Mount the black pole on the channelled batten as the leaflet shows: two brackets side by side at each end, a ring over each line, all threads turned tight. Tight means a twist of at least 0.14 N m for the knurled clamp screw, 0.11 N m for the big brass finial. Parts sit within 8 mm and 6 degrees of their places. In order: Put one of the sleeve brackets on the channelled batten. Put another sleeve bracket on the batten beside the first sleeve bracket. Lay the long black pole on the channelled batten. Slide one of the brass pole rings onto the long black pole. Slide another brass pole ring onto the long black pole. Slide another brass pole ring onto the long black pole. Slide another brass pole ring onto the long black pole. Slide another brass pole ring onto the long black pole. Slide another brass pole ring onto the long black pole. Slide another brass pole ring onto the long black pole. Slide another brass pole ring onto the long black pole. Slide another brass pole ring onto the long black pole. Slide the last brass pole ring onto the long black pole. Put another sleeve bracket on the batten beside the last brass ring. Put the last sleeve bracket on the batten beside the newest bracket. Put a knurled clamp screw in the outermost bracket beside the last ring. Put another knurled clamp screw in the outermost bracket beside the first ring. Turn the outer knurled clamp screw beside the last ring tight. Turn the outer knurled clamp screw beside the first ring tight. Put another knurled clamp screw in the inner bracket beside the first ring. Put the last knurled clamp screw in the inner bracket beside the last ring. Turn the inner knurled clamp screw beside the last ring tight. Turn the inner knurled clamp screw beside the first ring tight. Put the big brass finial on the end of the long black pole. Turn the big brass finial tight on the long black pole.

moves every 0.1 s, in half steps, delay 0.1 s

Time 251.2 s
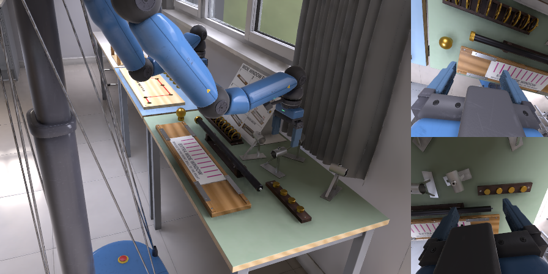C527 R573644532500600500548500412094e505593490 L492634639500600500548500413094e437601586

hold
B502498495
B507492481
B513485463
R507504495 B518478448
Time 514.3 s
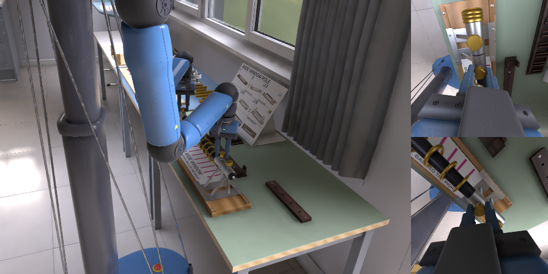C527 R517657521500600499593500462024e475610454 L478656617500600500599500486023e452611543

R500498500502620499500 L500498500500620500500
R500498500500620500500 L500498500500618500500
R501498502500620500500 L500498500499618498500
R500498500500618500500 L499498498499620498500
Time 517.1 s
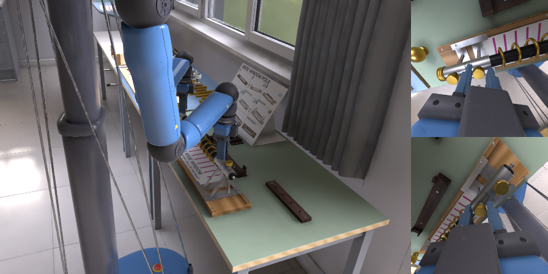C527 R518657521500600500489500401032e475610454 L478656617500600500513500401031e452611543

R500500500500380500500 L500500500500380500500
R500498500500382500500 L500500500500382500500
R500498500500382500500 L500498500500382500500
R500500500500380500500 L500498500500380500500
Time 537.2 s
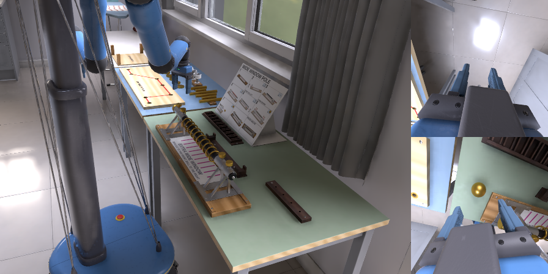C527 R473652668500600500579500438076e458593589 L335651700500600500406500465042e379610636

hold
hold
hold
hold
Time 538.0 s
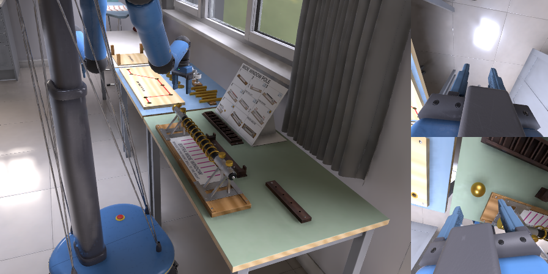C527 R473652668500600501579500438076e458593589 L335651700500600500406500465042e379610636

R500532500e500536500 L500534500e500536500
R500546500e500544500 L500546500e500544500
R500550500e500542500 L500550500e501542497
R500546500e500540500 L500546500e502540499
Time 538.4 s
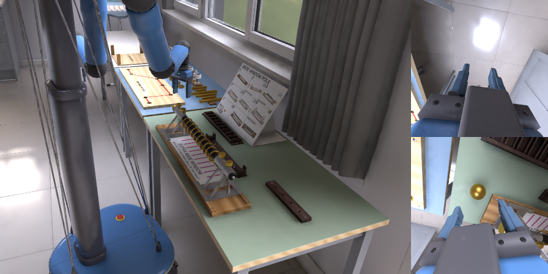C527 R473661668500600500579500438076e458601589 L335659700500600500406500465042e379619636

R499542498e500540500 L500540500e500540500
R500532500e500540500 L500532500e498540501
R500518500e500532500 L499518498e499532503
hold
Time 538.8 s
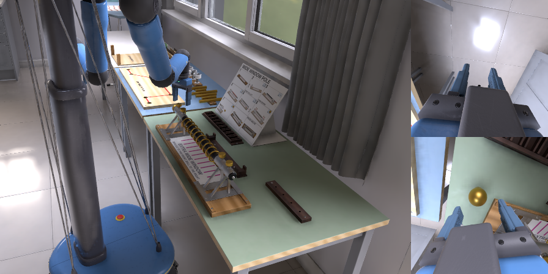C527 R473669668500600500579500438076e458610589 L335667700500600500406500465042e379627636

L500498500
hold
hold
R496524501
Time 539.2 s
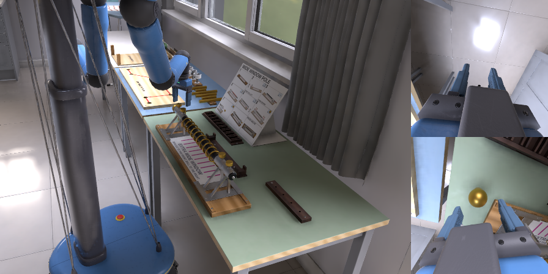C527 R473669668500600501579500438076e458610589 L335667700500600500406500465042e379627636

R495548504
R497558503498498501500
R499556503
R500552500
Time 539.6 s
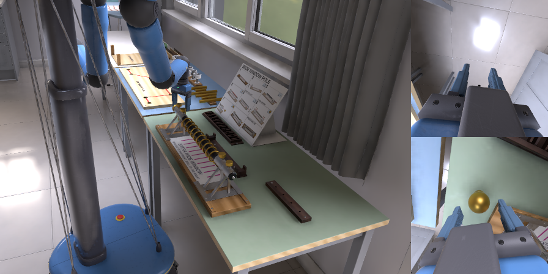C527 R472679669500600500579500439076e458608592 L335667700500600500406500465042e379627636

R500542500
R500522500
R500506500
hold
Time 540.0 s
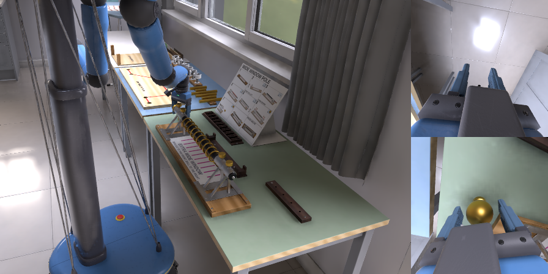C527 R472686669500600500579500439076e458607593 L335667700500600500406500465042e379627636

R500500500500500500469
hold
hold
hold
hold
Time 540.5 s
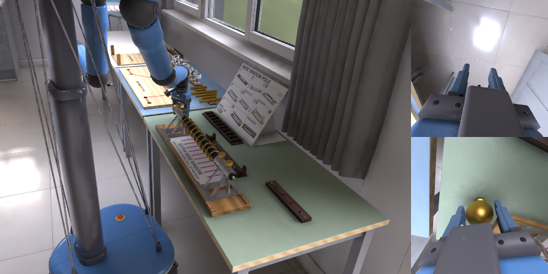C527 R472687669500600500579500439052e458607593 L335667700500600500406500465042e379627636

hold
hold
R500498500502500499493
R500498500502500499504
hold
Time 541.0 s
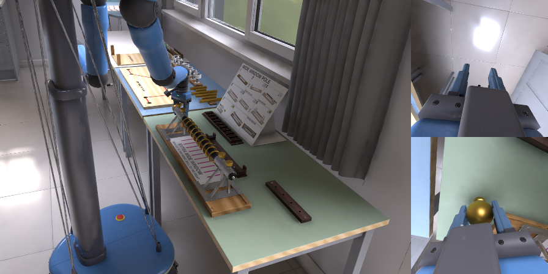C527 R472686669500600500579500439051e458607593 L335667700500600500406500465042e379627636

hold
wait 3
R499474498
R500448494504498500500
R501434487513494506500
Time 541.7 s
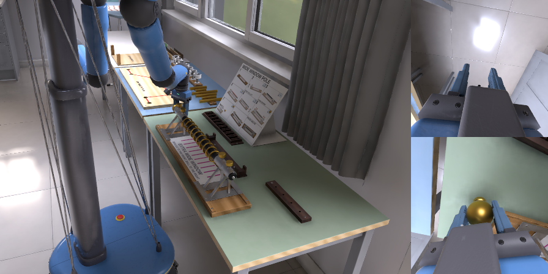C527 R472681669500600502580501440051e457610590 L335667700500600500406500465042e379627636

R503428475521490509500
R504420466528486511500
R504416455534484510500
R503414447537482513500
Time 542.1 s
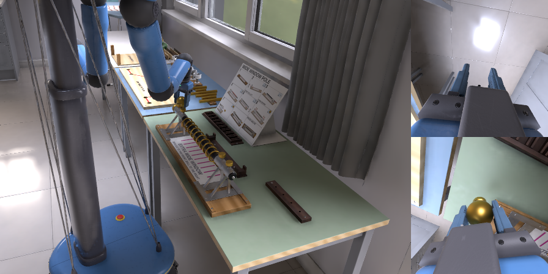C527 R473664662491597522584519449051e457620573 L335667700500600500406500465042e379627636

R504416438542480514500
R504420428544478513500
R504430417543480511500
R503444409538482511500
